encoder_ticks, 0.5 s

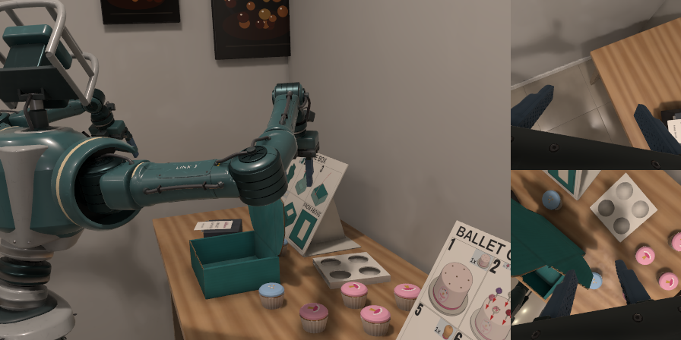R joints 101 69 -78 100 97 -96 9, 470 -353 287, 23 12 -97, 40 -91 -2, 52. L joints 136 76 -114 124 84 -92 69, 419 363 298, 44 19 -88, 42 -91 1, 110. Torso joints 376. Base. Camera -380 -1047 557, 70 68 -21, 69 -72 -5
3194,2834,1160,3183,3149,958,2146,52,3600,2917,755,3460,3003,999,2834,110,376,0,0,2048

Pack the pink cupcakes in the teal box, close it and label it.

3065,2767,1138,2902,3147,1096,1703,52,3596,2921,751,3465,2996,1004,2837,110,380,0,0,2048
